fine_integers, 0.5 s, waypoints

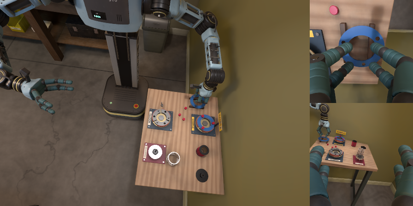R 532 -101 307, 15 99 -7, 95 -12 29, 112, tips 19 -66 131, 19 66 131, -19 66 131, -19 -66 131. L 320 531 61, 0 0 -100, -100 -1 0, 26, tips 19 21 131, 19 -21 131, -19 -21 131, -19 21 131. Base. Camera 803 239 906, -44 4 -90, -10 99 9
53155,-10096,30690,-12310,-14269,-14885,11170,1857,-6584,13116,1857,6568,13122,-1857,6568,13122,-1857,-6568,13122,32023,53094,6140,22366,-22045,25,2639,1863,2135,13082,1857,-2124,13084,-1857,-2109,13121,-1857,2127,13082,0,0,0

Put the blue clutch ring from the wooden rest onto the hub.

53148,-10079,30701,-12301,-14271,-14898,11170,1857,-6583,13117,1857,6567,13123,-1857,6567,13123,-1857,-6567,13123,31971,53387,5289,22377,-22038,4,9894,1863,5812,13101,1857,-5914,13102,-1857,-5898,13139,-1857,5922,13098,-3,8,-1
